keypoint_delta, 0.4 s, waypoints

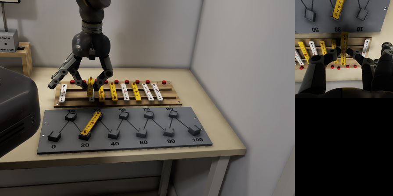R -140 454 840, -2 100 0, -99 -3 -13, 14, tips 0 -20 176, 30 115 165, 0 17 178, -30 112 167. Camera 520, 5 50 86, 100 -10 0

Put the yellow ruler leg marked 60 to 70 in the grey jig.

R578493452487501497514501506t500503499i500495503m500495498r500504497
